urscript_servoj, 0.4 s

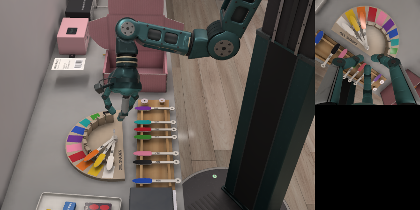R joints 36 9 92 41 -100 81, 426 -160 125, 15 -7 -99, -39 -92 0, 23, tips 0 -20 152, 17 10 153, -17 10 152. Torso joints 812. Base. Camera 869 624 897, -46 -62 -64, -82 58 3
servoj([0.6342, 0.1595, 1.6131, 0.7230, -1.7495, 1.4138])
rq_move(216)
set_thumb([0.000, -0.020, 0.152])
set_index([0.017, 0.010, 0.153])
set_middle([-0.017, 0.010, 0.152])
set_torso([0.812])
set_base([0.000, 0.000, 0.0000])

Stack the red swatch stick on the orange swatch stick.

servoj([0.7353, -0.1636, 2.1498, 0.7673, -1.5580, 1.7646])
set_thumb([0.000, -0.019, 0.152])
set_index([0.016, 0.009, 0.153])
set_middle([-0.017, 0.009, 0.152])
set_base([0.000, 0.000, 0.0001])
